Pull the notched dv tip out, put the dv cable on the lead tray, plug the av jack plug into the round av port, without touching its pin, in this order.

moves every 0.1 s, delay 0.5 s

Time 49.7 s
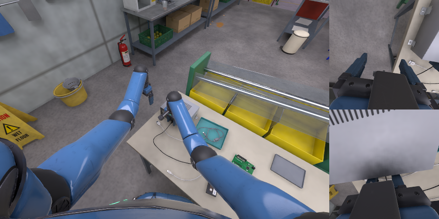C554 R513695367500600500577501436037e537636291 L470680402500600500577500437094e459621323

R486469482
R486470482
R488475485
R491483489
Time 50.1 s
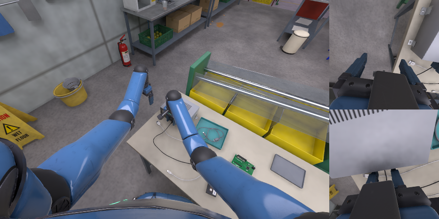C554 R512691366500600501577501436037e537637289 L470680402500600500577500437094e459621323

R495490493
R498496497
hold
hold
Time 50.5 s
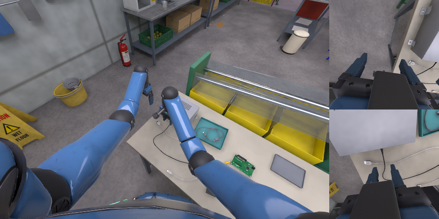C554 R506678359500600501577501436037e535639286 L470680402500600500577500437094e459621323

hold
hold
hold
hold
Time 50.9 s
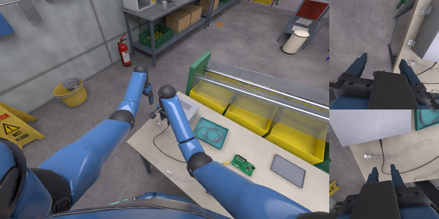C554 R503673355500600501577501436037e534639285 L470680402500600500577500437094e459621323

hold
hold
hold
hold
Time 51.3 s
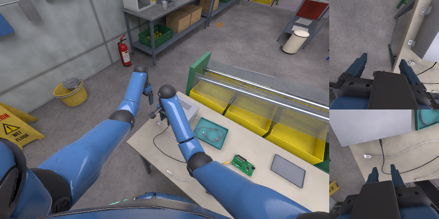C554 R503673355500600500577501436037e534639285 L470680402500600500577500437094e459621323

hold
hold
hold
hold
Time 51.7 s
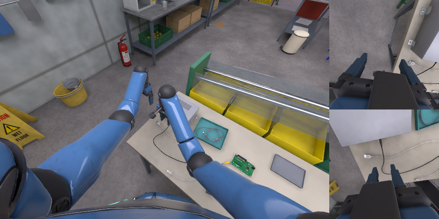C554 R503673355500600500577501436037e534639285 L470680402500600500577500437094e459621323

done
